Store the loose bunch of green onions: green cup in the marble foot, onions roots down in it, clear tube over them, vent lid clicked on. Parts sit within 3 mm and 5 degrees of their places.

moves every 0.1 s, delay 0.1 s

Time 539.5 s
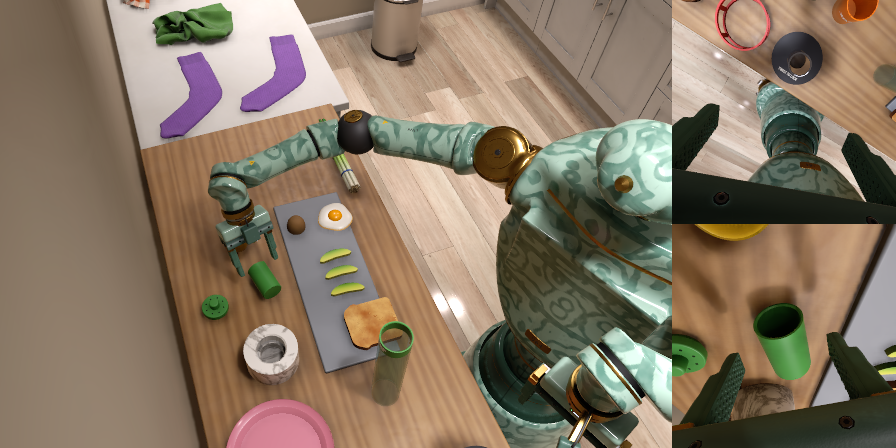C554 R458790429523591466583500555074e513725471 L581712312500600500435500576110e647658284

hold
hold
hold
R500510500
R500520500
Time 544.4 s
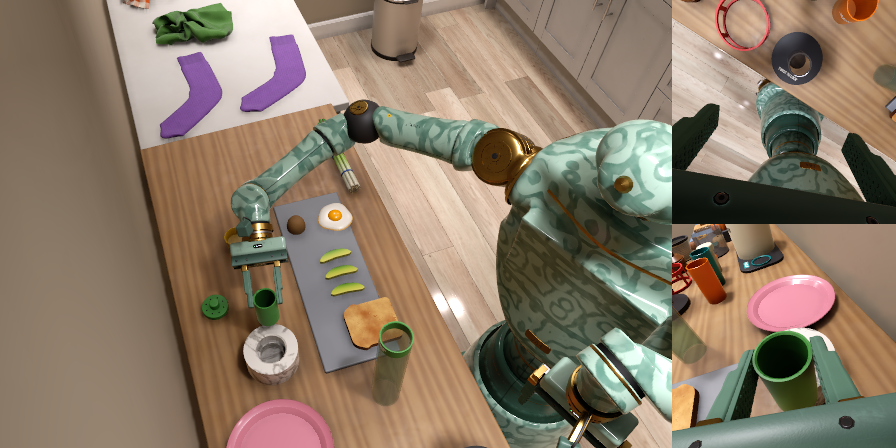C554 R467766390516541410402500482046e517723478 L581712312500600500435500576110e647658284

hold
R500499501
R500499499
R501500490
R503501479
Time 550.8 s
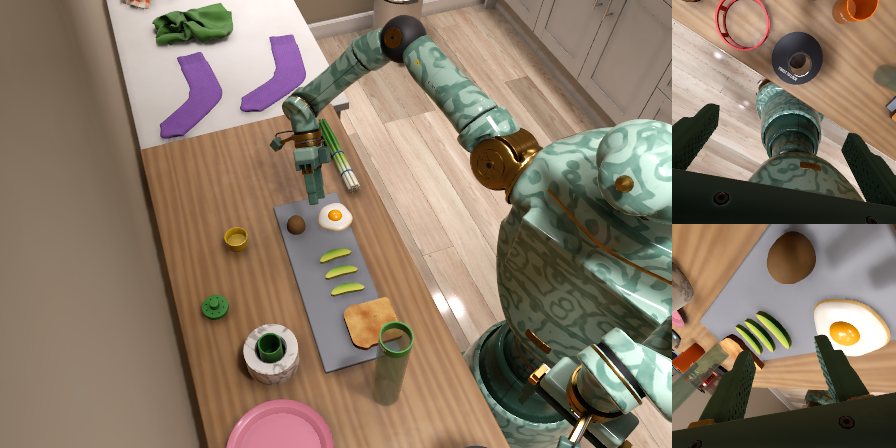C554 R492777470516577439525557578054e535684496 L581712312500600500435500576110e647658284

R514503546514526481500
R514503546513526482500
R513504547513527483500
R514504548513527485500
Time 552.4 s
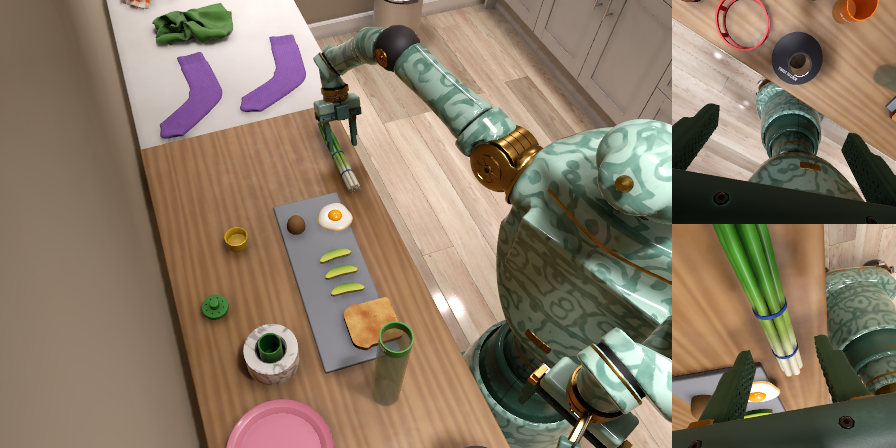C554 R507785519515590459593500536054e532690496 L581712312500600500435500576110e647658284

R497517494500499500490
R498520495
R499516498
R500510500
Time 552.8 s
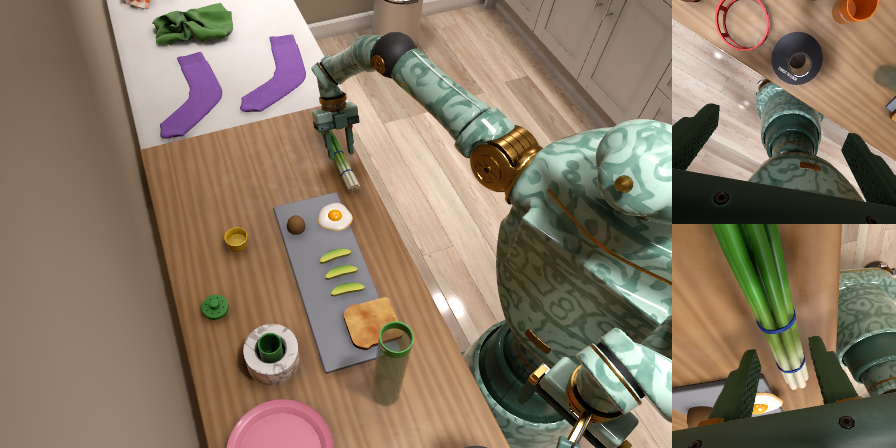C554 R506791517516590459593500536044e531694496 L581712312500600500435500576110e647658284

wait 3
R500499500
hold
hold
R500510499
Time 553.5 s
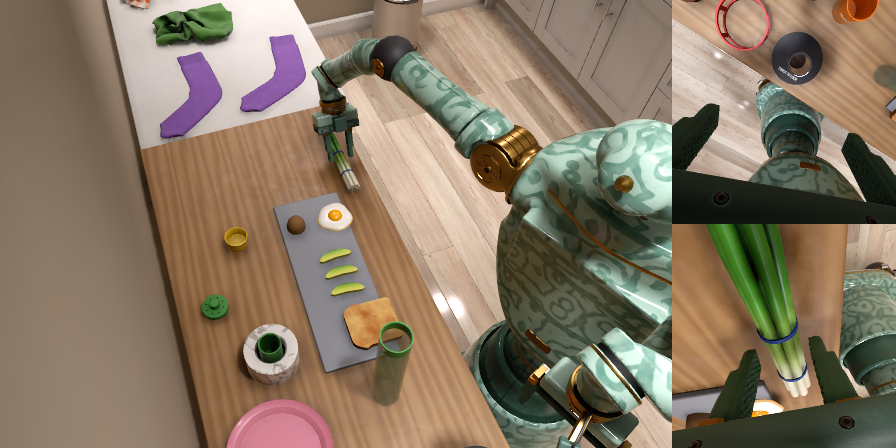C554 R506793517516590459593500536044e531697496 L581712312500600500435500576110e647658284

R501518499500500500497
R501514499
hold
R501500500501500500497
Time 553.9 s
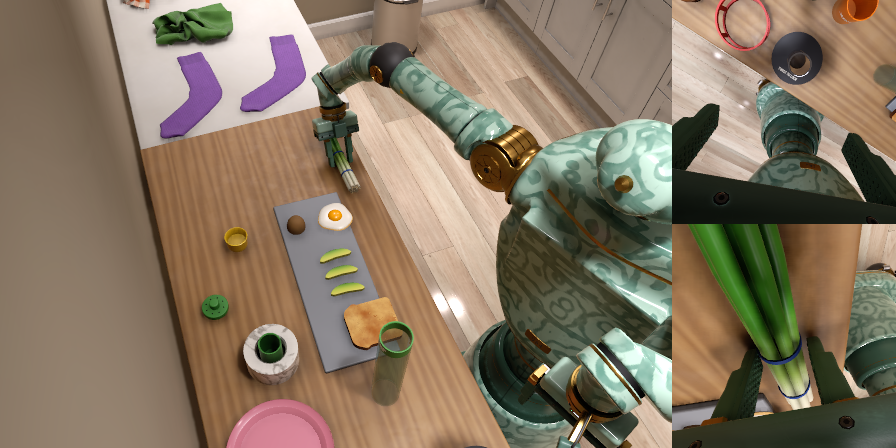C554 R506798517516590459593500537041e530701496 L581712312500600500435500576110e647658284

hold
R500500501500500500497
hold
R500500500500500500497
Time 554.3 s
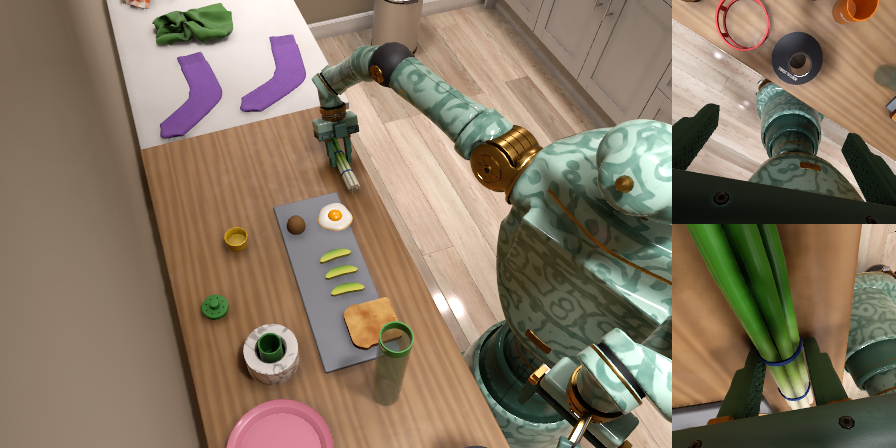C554 R506798517516590460593500536035e530701496 L581712312500600500435500576110e647658284

hold
hold
R500497500
R500487500
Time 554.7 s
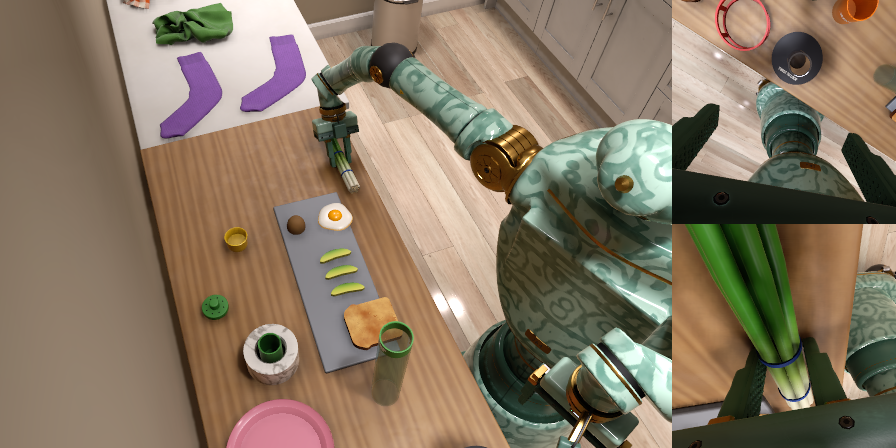C554 R506798517516590460593500536034e530701496 L581712312500600500435500576110e647658284

R499475498
R493463490501497501500
R486457482503493501500
R481458477506487503500
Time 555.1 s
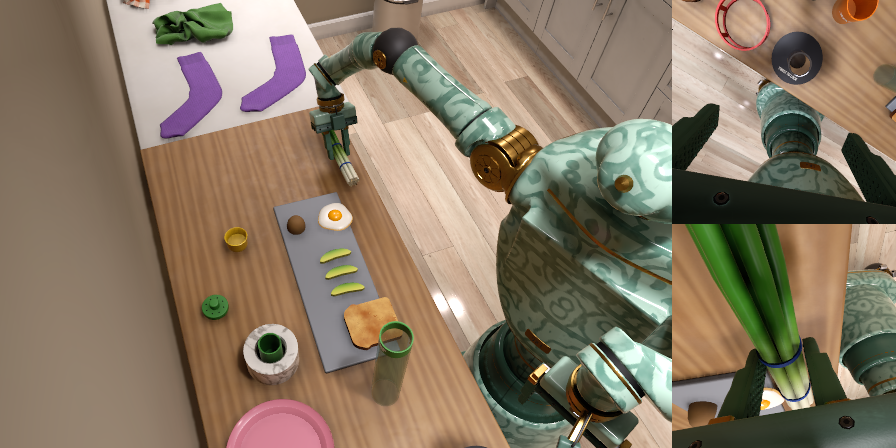C554 R503784513517591463591500541034e532687495 L581712312500600500435500576110e647658284

R479463475509482505500
R480468476510478506500
R482471478509477507500
R482473480508477509500
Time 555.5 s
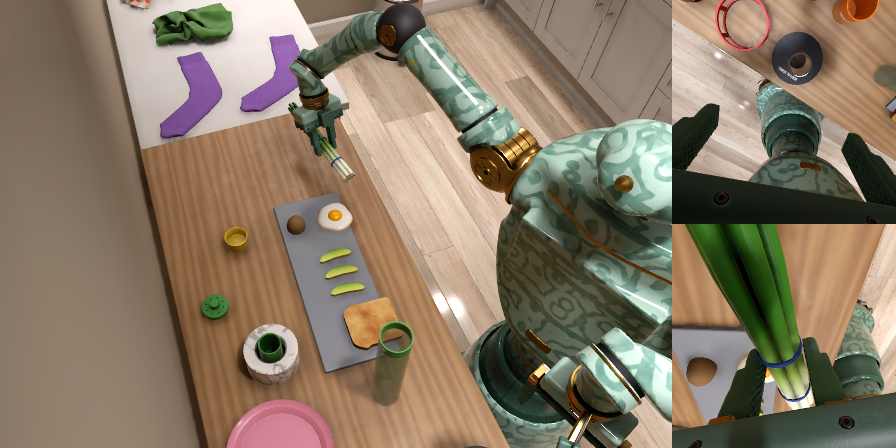C554 R495772504518596479577499563034e532673489 L581712312500600500435500576110e647658284

R482474481508476510500
R482475480508477510500
R482475478506477511500
R481476476505477512500
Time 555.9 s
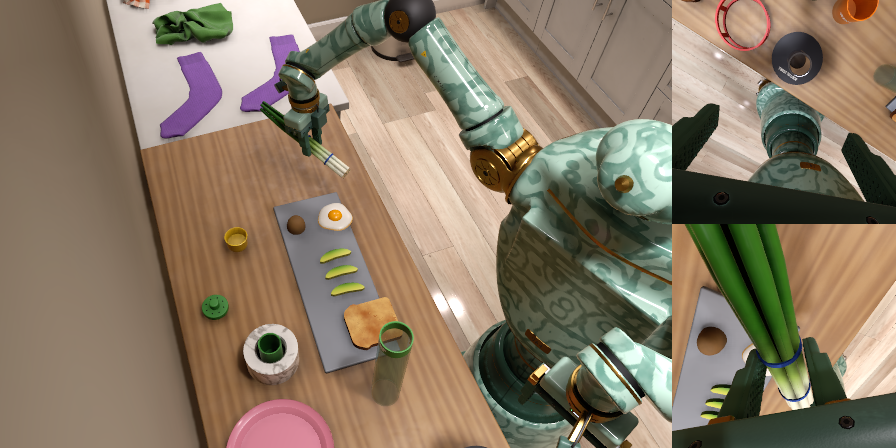C554 R487761495508600496550499586034e534661481 L581712312500600500435500576110e647658284

R482478474504477512500
R482481472503477512500
R482483470502477513500
R483485467501477513500
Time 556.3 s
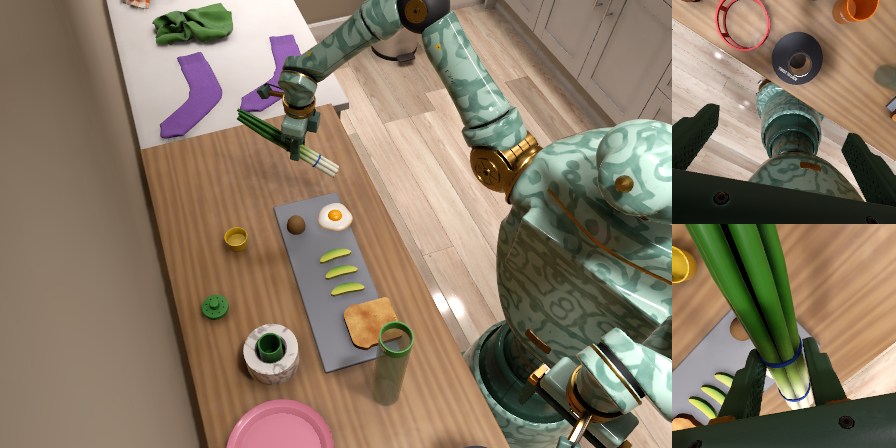C554 R479752484491600502517500599034e539653477 L581712312500600500435500576110e647658284

R484486466500477513500
R484488464499477513500
R485491463498477513500
R486493462496477513500
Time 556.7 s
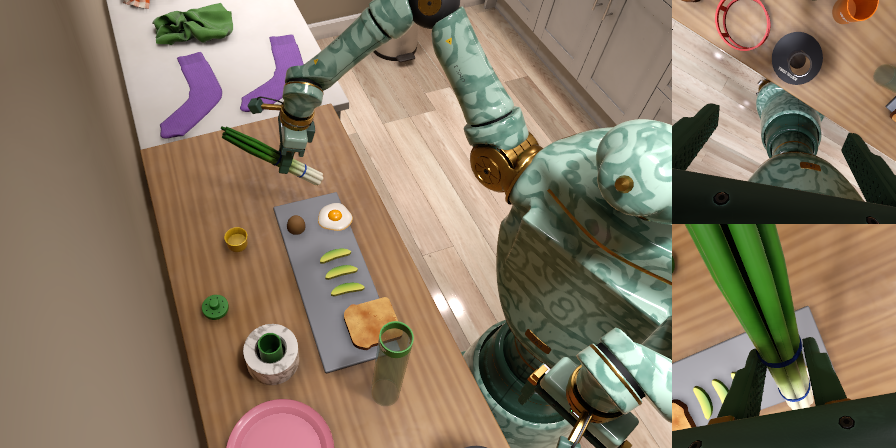C554 R471747468473596495482500598034e543650477 L581712312500600500435500576110e647658284

R487495461495477512500
R489496460494477512500
R490497459493476512500
R491497459493476511500
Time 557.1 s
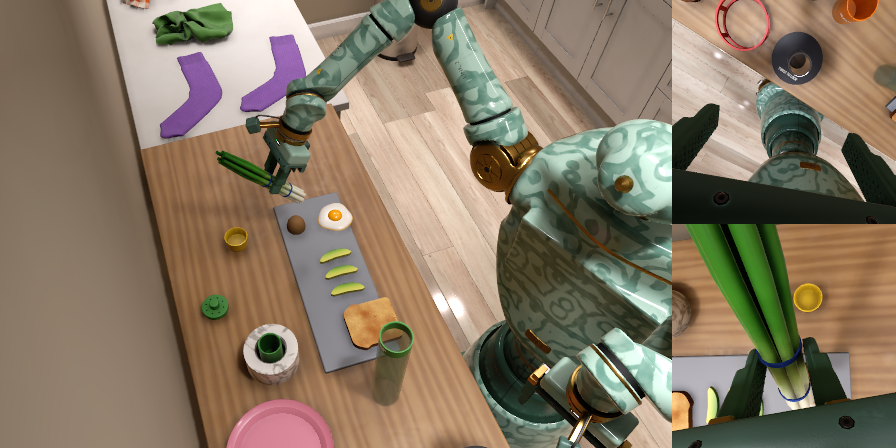C554 R466746451461589477449500586034e543654482 L581712312500600500435500576110e647658284

R493497460492477510500
R495497458490477509500
R497498458489477508500
R498497458489476508500
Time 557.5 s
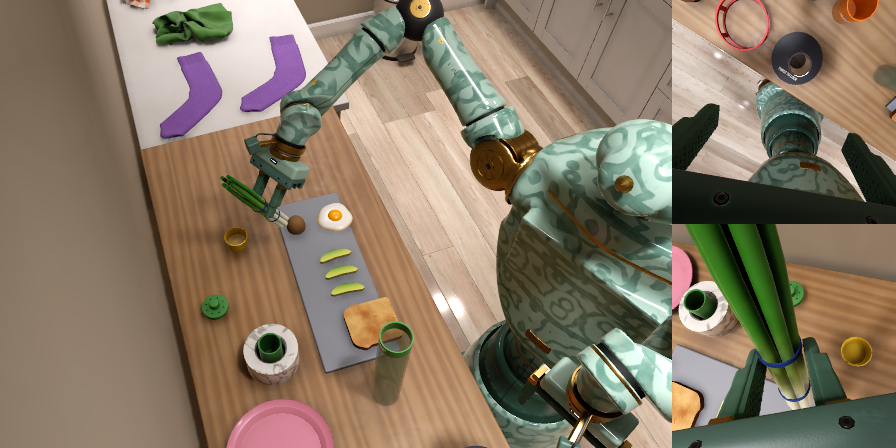C554 R463745433462579452422500563034e540668492 L581712312500600500435500576110e647658284

R500497458489476507500
R502497458488477506500
R504497459487477505500
R506497459487477504500
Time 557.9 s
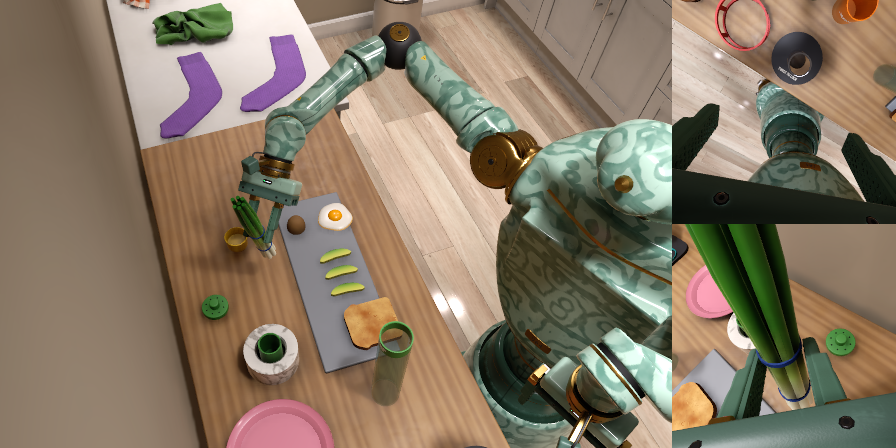C554 R463745412479564426404500527034e530693495 L581712312500600500435500576110e647658284

R507497459487477503500
R508498457488477502500
R510498454488478501500
R510499454491483500500
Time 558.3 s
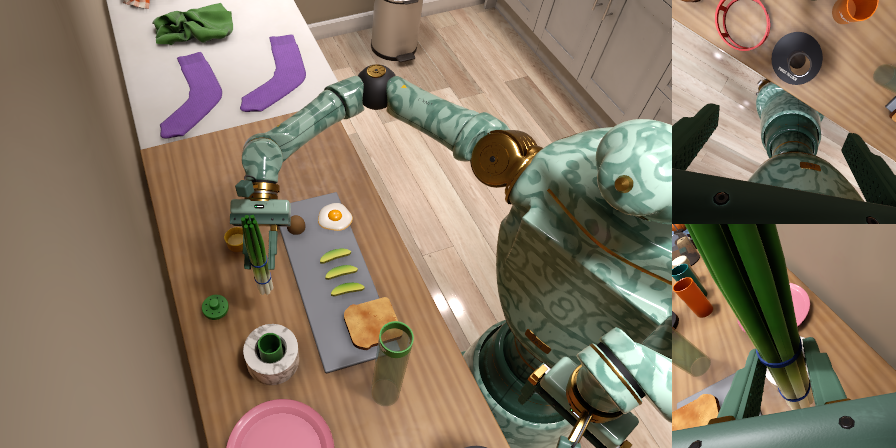C554 R466744393506549413400500493034e520715485 L581712312500600500435500576110e647658284

R509500457494488499500
R507500467497494499500
R504499479498498500500
R502499491
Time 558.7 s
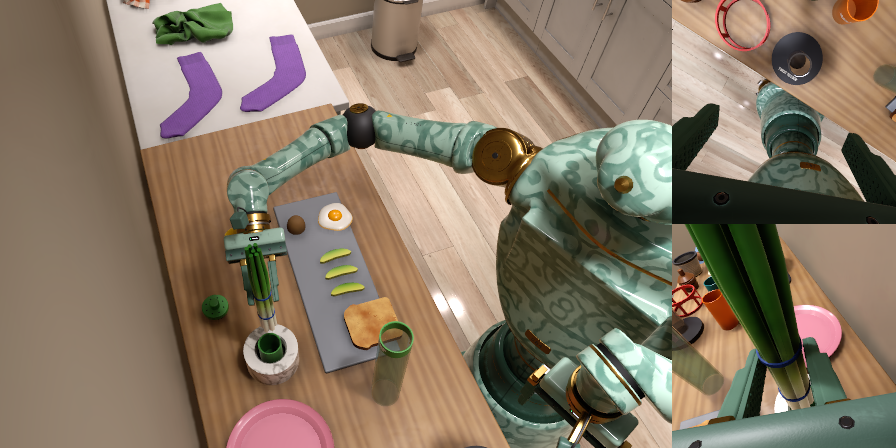C554 R469744379517544412402500481034e515724475 L581712312500600500435500576110e647658284

R501500498
hold
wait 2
R499508498
R497518496
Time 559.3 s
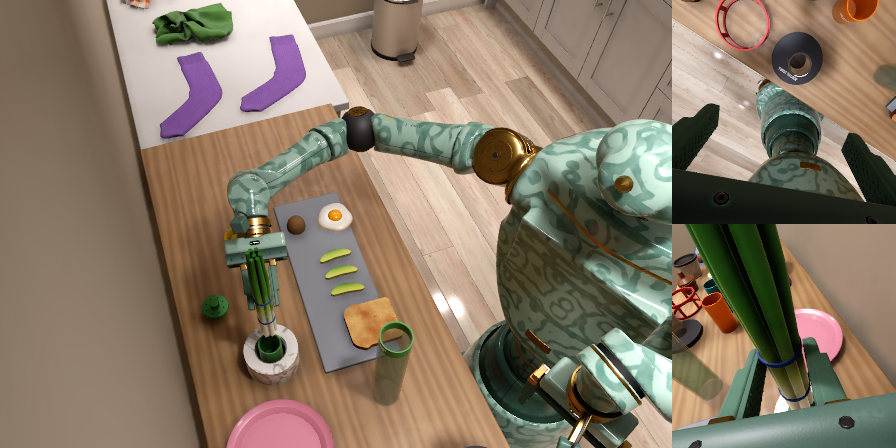C554 R469745377517543411402500481034e514725474 L581712312500600500435500576110e647658284

R498523496
R499524498
R500527500
R500529500
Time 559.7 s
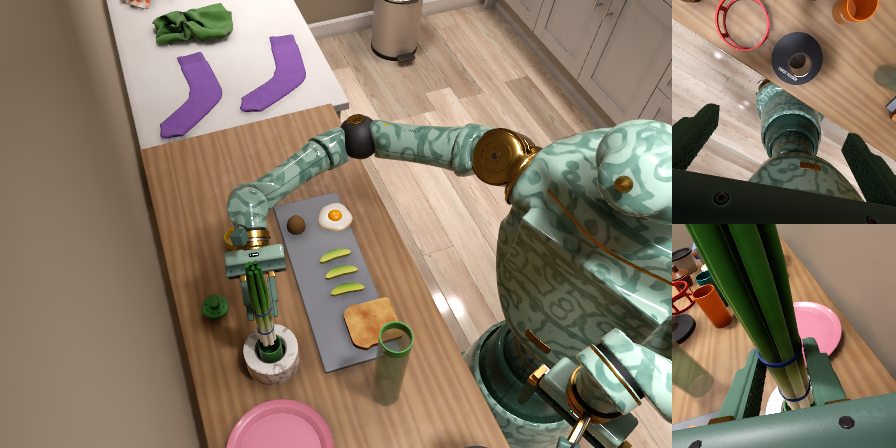C554 R468754376517543411402500481034e514729471 L581712312500600500435500576110e647658284

R500524500
R500517500
R501509500
hold
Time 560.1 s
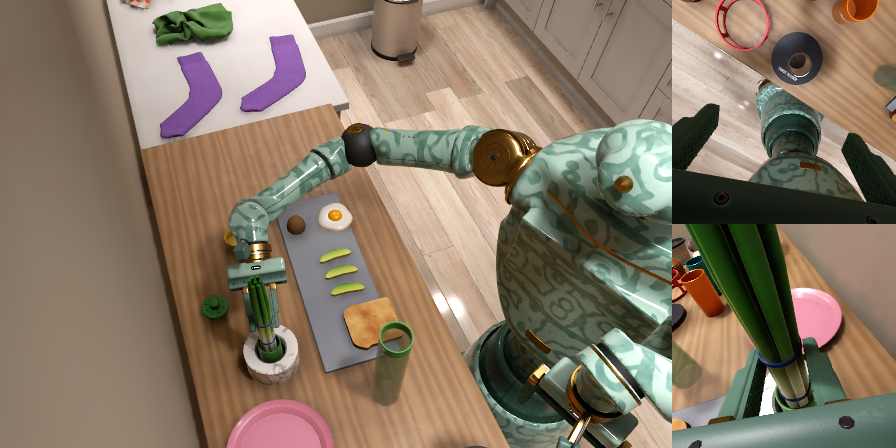C554 R468765376517543411402500481034e515733469 L581712312500600500435500576110e647658284

hold
hold
R501505500
R502511499
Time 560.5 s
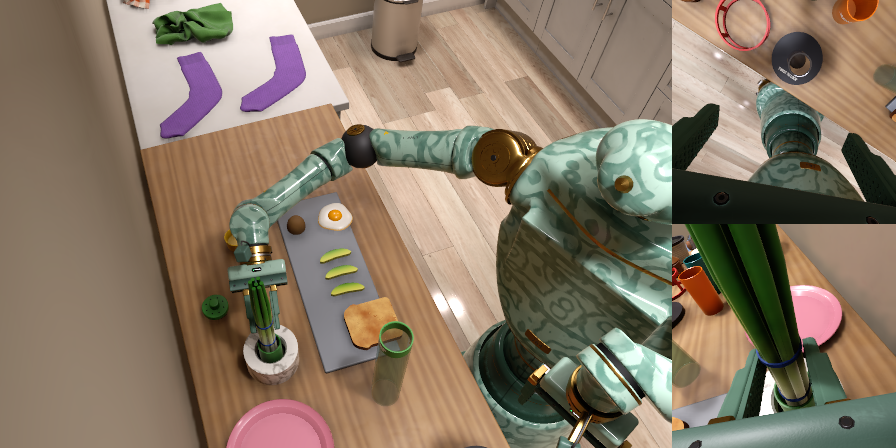C554 R468765376517543411402500481034e515733470 L581712312500600500435500576110e647658284

R501514499
R501512500
R501507500
hold
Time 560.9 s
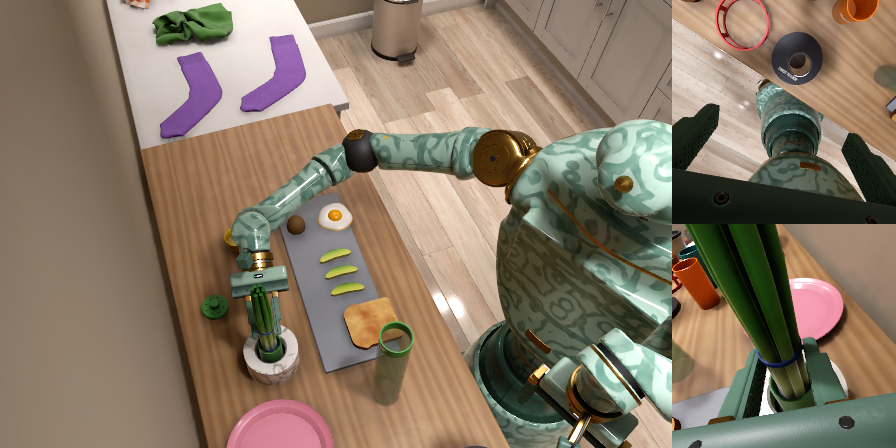C554 R469771376517543412402500481034e516736468 L581712312500600500435500576110e647658284

hold
R500499501500500500528
hold
hold
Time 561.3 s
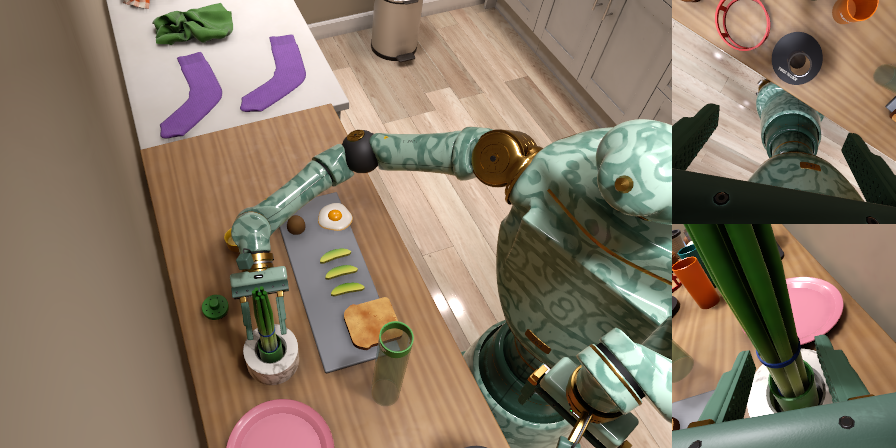C554 R469771376517543412402500481062e516736468 L581712312500600500435500576110e647658284

hold
R500499502
R498494511
R498488521500500500522
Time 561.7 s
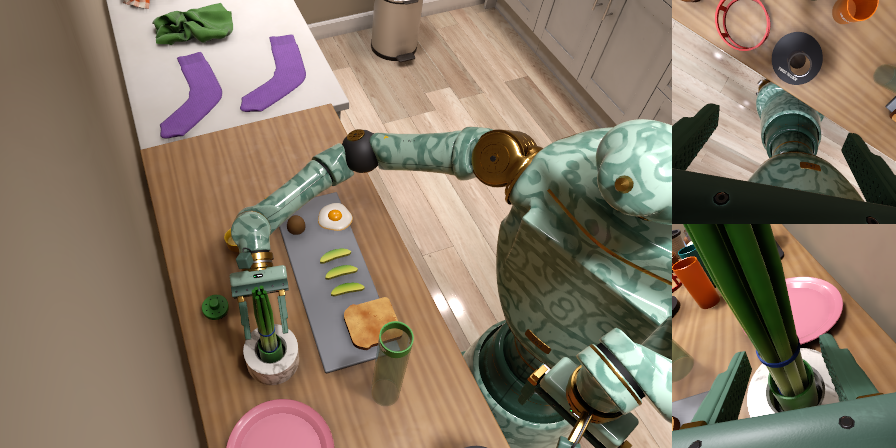C554 R468771377517543412402500481062e516736468 L581712312500600500435500576110e647658284

R504479531501499501500
R513473536503497502500
R528471529506492506500
R541472518510487509500
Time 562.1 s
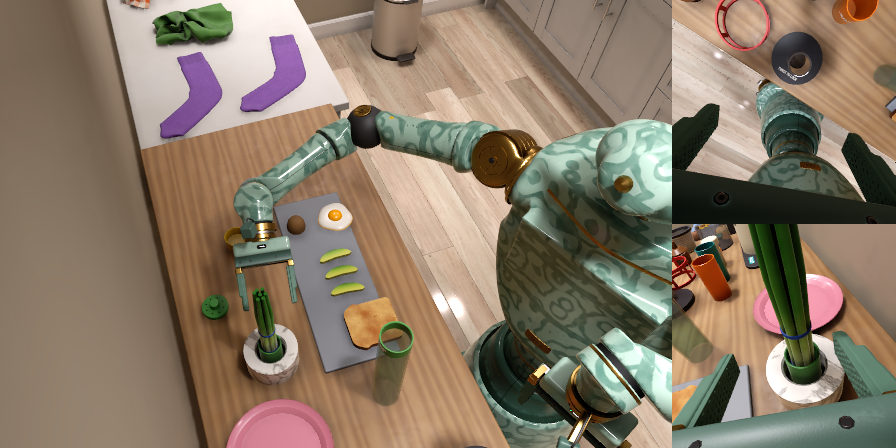C554 R474760391519548415403496476084e519723482 L581712312500600500435500576110e647658284

R548472510513483511500
R549472505513480511500
R548471498512478510500
R546471491512478508500
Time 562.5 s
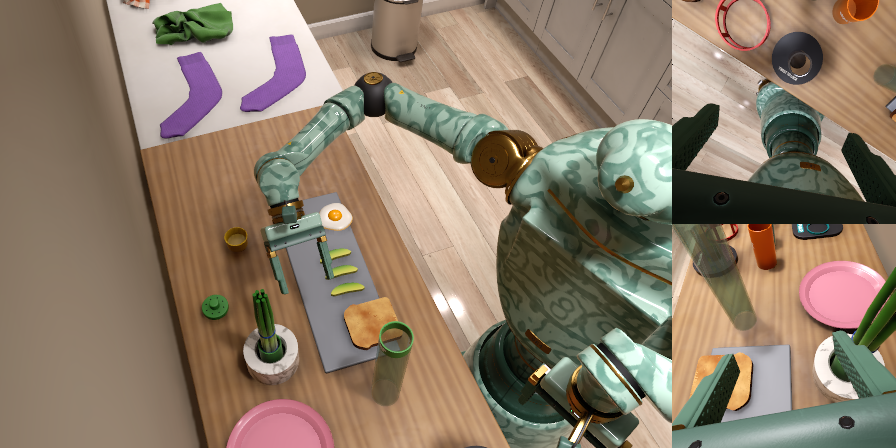C554 R491749393529564429412489454084e521713487 L581712312500600500435500576110e647658284

R543471484511477507500
R538471478510476506500
R533471472509476504500
R528471466508475502500
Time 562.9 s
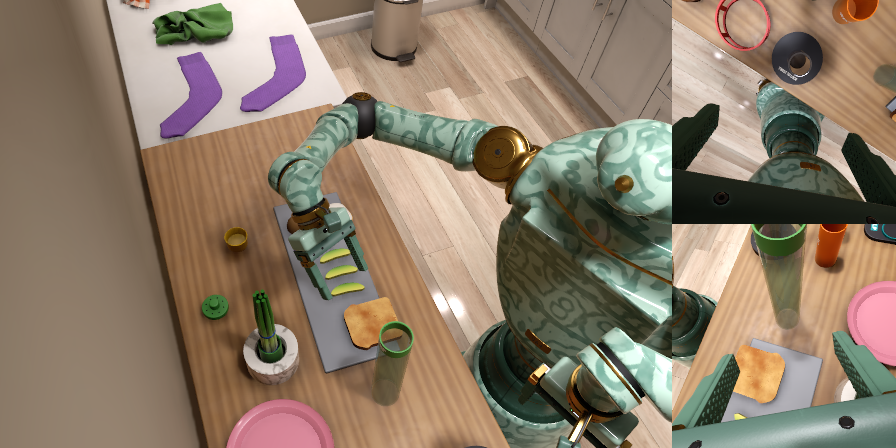C554 R510735384544578456437492423084e511719470 L581712312500600500435500576110e647658284

R521471462507476501500
R517473460506478500500
R516482462504484499500
R516492468502491499500
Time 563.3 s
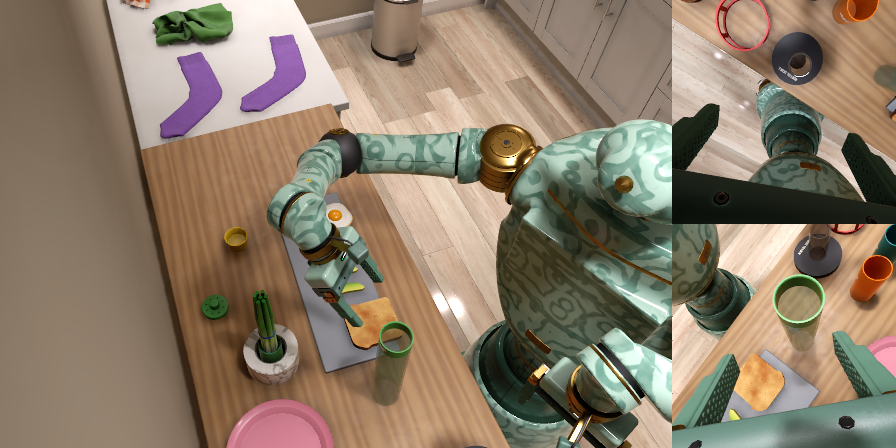C554 R517726369554581478463499407084e503714447 L581712312500600500435500576110e647658284

R514502480
R511509492
R506508498
hold
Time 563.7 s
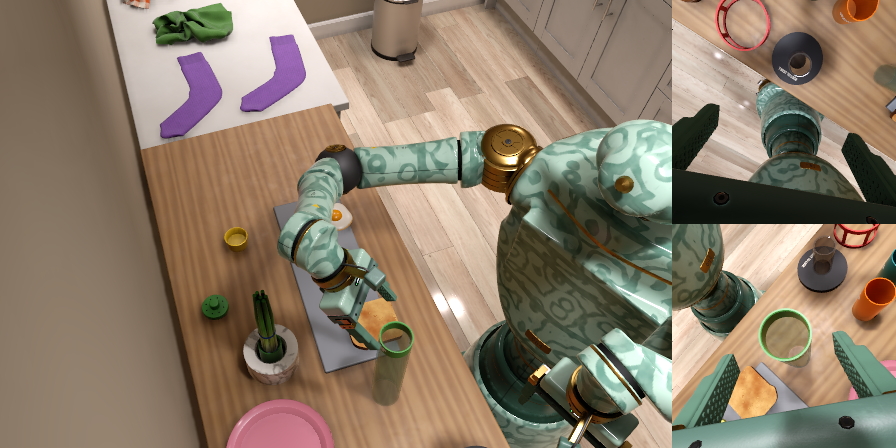C554 R522727361556581481467501406084e503713435 L581712312500600500435500576110e647658284

hold
hold
hold
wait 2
R500500501
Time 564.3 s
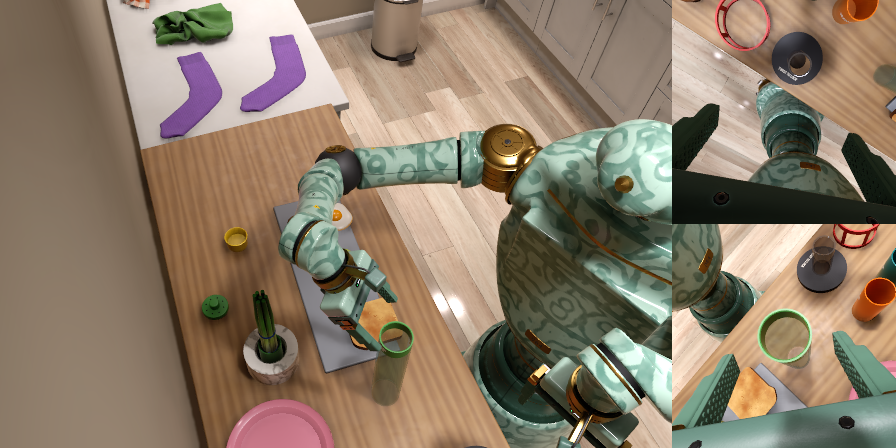C554 R522728361556581481467500406084e503714436 L581712312500600500435500576110e647658284

hold
R501500501
hold
hold
R505506498
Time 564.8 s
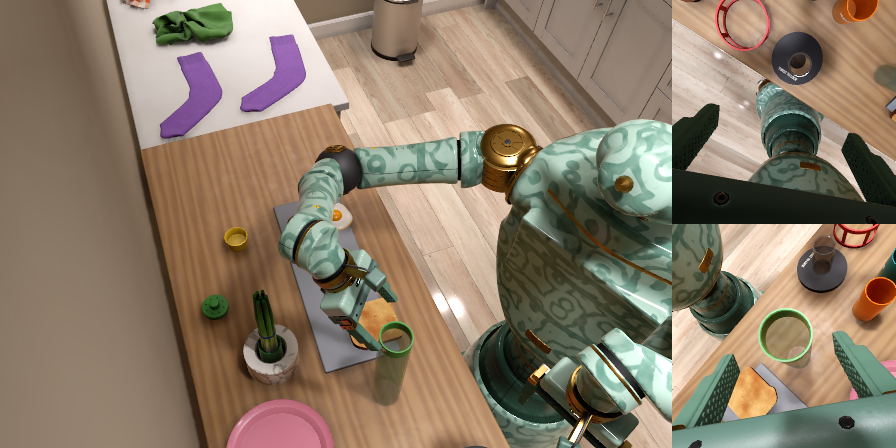C554 R522728361556581481467500406084e503714436 L581712312500600500435500576110e647658284

R511513496
R517516494
R520514493
R517511494
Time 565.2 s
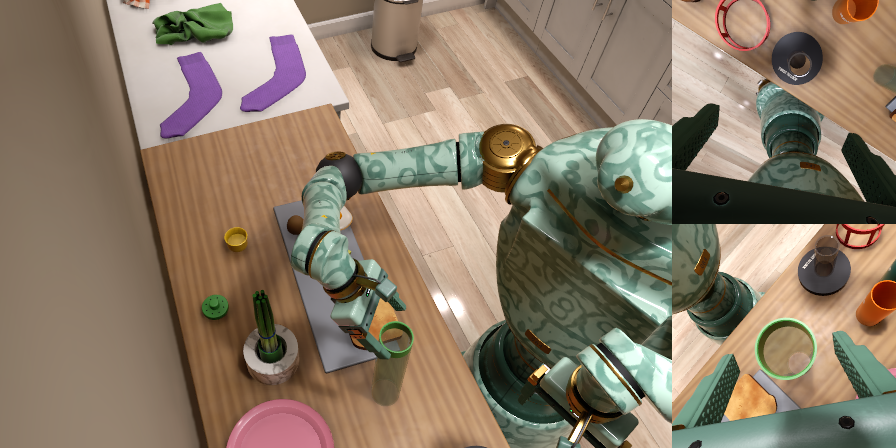C554 R527733359556581481467500406084e503718435 L581712312500600500435500576110e647658284

R512507496
R507504498
hold
hold
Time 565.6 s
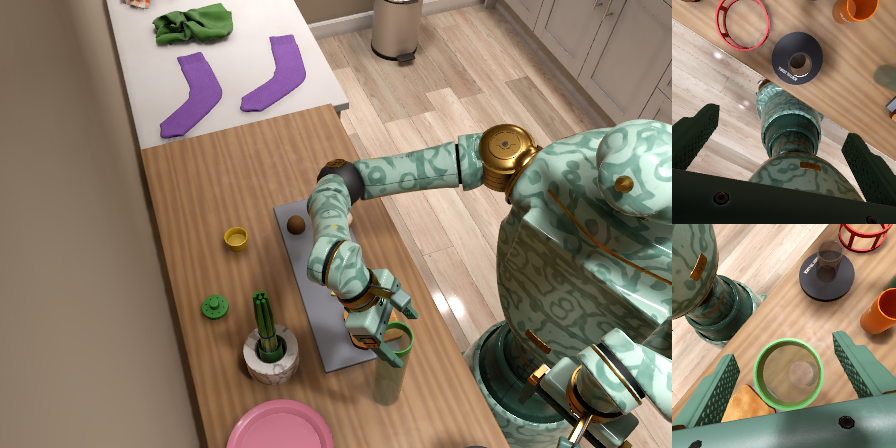C554 R532736358556581481467500406084e504722434 L581712312500600500435500576110e647658284

R500499501
R500501501
R500512500
R500523500
R500522500
R500515501500500500469e503511502
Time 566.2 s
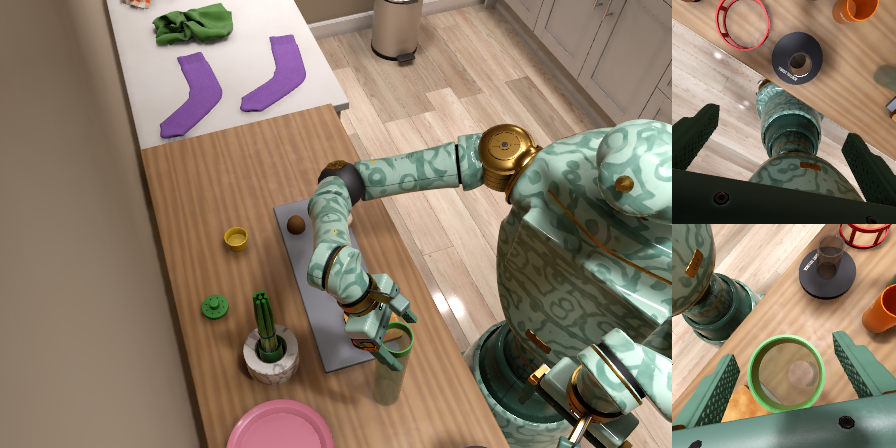C554 R532743358556581481467501406084e505725435 L581712312500600500435500576110e647658284

R501507501
R501502500
hold
R500499500
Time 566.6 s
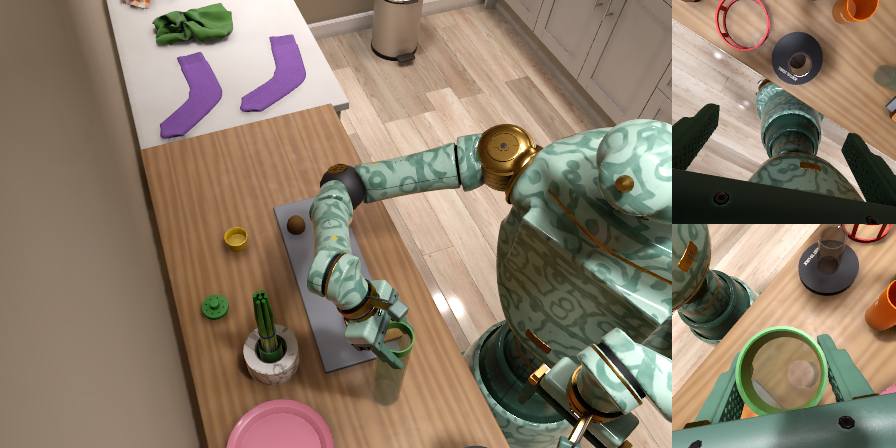C554 R532745358556581481467500406059e505727435 L581712312500600500435500576110e647658284

R500488500
R500474501
R497458502500503500500
R493448502500508500500
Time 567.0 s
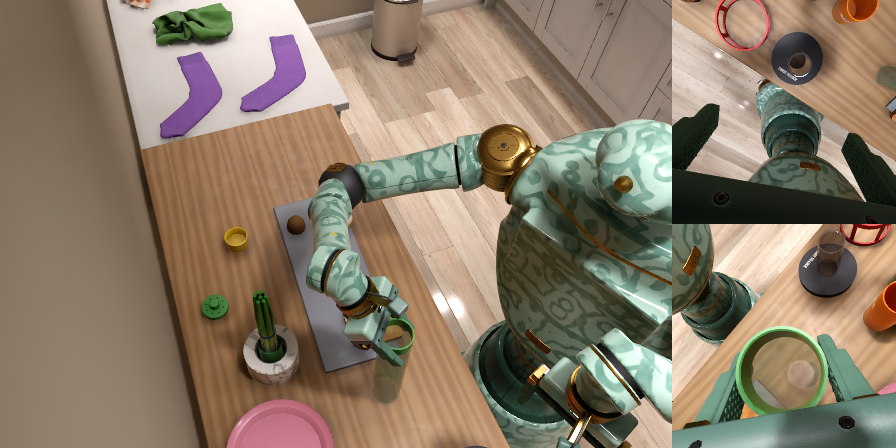C554 R531740358556581481467501406059e504724434 L581712312500600500435500576110e647658284

R488444502499516500500
R486444502499522500500
R485445502500525500500e498478501
R485445502500526500500e498476499
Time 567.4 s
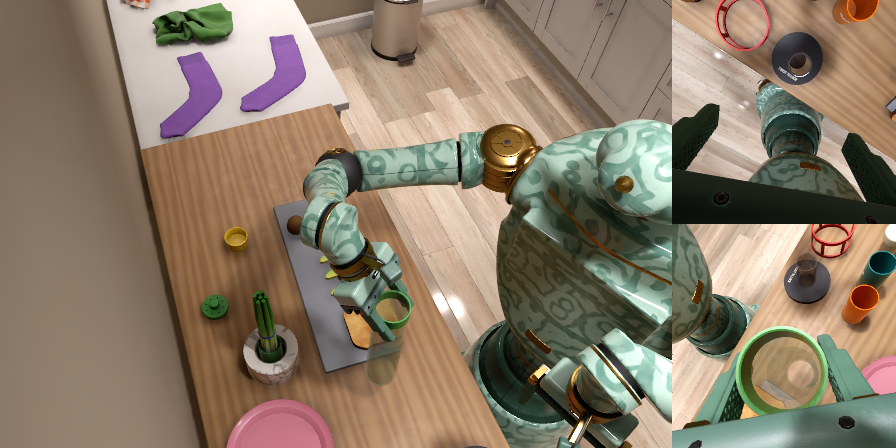C554 R526717358550581469447500415059e503713435 L581712312500600500435500576110e647658284

R485445501500527500500e499473499
R484445502499527500500
R482445503499527500500
R479448504500527500500
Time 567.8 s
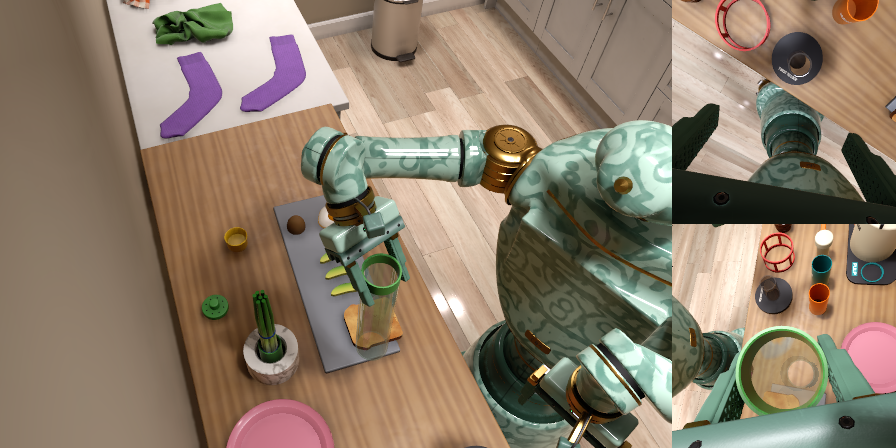C554 R519693359534581452418501443059e502701434 L581712312500600500435500576110e647658284

R472452506500527501500
R464457508499527501500
R455468512499527500500
R448479514500527500500
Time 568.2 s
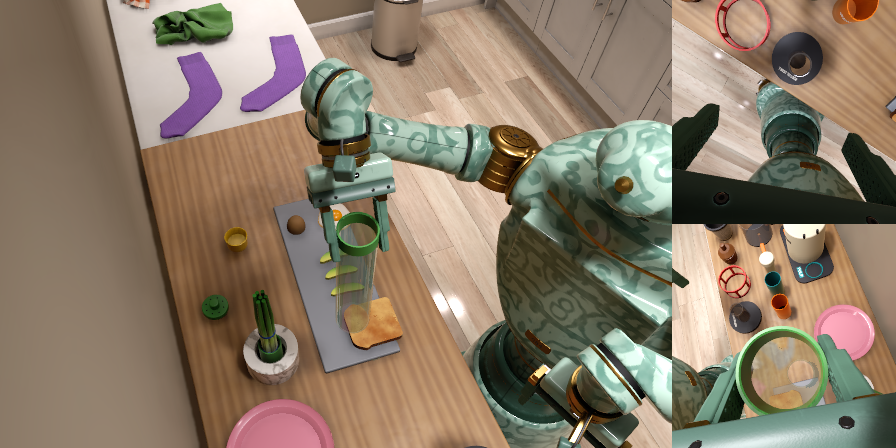C554 R507672362512581443402500480059e505685436 L581712312500600500435500576110e647658284

R444489516500526501500
R443496516500525501500e502496506
R447499515500521500500
R453501513500515500500
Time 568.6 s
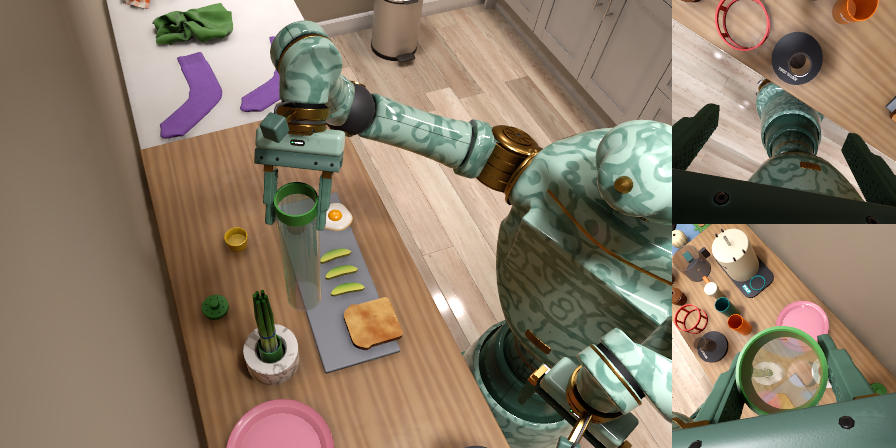C554 R483666368489581442402500519059e507679440 L581712312500600500435500576110e647658284

R466503510500508501500
R480505506500503501500
R491504503
hold
